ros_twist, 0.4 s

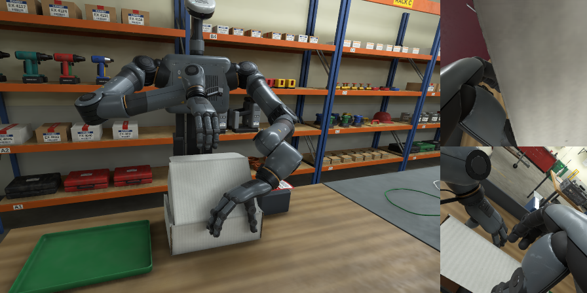R 512 -18 249, 17 2 -99, 98 10 17, 62, tips 17 5 124, 27 83 125, 6 84 125, -16 85 121. L 670 27 69, 23 -20 -95, -13 97 -23, 96, tips 17 13 122, 29 -106 123, 6 -107 125, -18 -107 121. Base. Camera 1167 -127 439, -93 21 -29, 21 98 4

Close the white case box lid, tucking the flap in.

right_twist: {linear: {x: 0.054, y: 0.006, z: -0.095}, angular: {x: -0.04, y: 0.22, z: 0.00}}
right_gripper: {position: 0.060}
right_thumb: {thumb_x: 0.000, thumb_y: -0.002, thumb_z: -0.001}
right_index: {index_x: 0.000, index_y: 0.007, index_z: 0.000}
right_middle: {middle_x: 0.000, middle_y: 0.003, middle_z: 0.000}
right_ring: {ring_x: 0.000, ring_y: 0.000, ring_z: 0.000}
left_twist: {linear: {x: 0.000, y: 0.000, z: 0.000}, angular: {x: 0.00, y: 0.00, z: 0.00}}
left_gripper: {position: 0.096}
left_thumb: {thumb_x: 0.000, thumb_y: 0.000, thumb_z: 0.000}
left_index: {index_x: 0.000, index_y: 0.000, index_z: 0.000}
left_middle: {middle_x: 0.000, middle_y: 0.000, middle_z: 0.000}
left_ring: {ring_x: 0.000, ring_y: 0.000, ring_z: 0.000}
cmd_vel: {linear: {x: 0.000, y: 0.000}, angular: {z: 0.000}}
